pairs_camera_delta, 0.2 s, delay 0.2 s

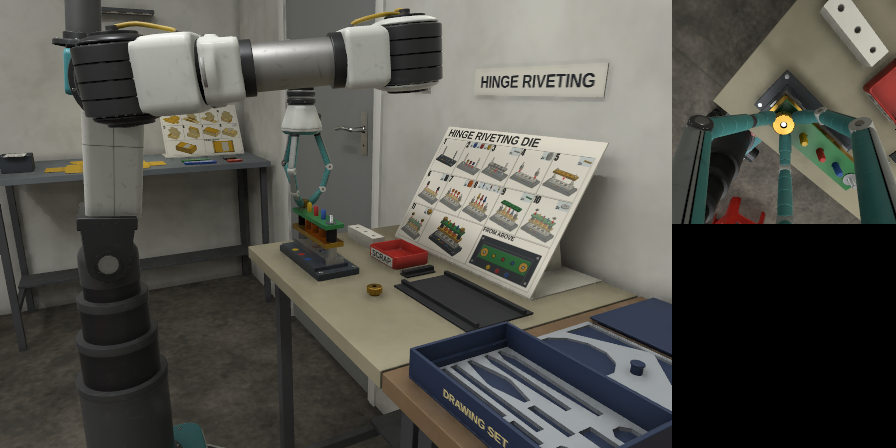R -72 -52 1068, 0 96 27, 65 20 -73, 20, tips 0 -17 199, 14 9 199, -13 9 199. Base. Camera 356, 0 -96 -27

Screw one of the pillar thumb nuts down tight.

position x=+0 y=-1 z=+0 rotation rx=+0.0 ry=+53.9 rz=+15.1 grip=-15 thumb thumb_x=+0 thumb_y=+22 thumb_z=-8 index index_x=-27 index_y=-16 index_z=-13 middle middle_x=+26 middle_y=-22 middle_z=-14 | base forward=+0 left=+0 turn_left=+0.0
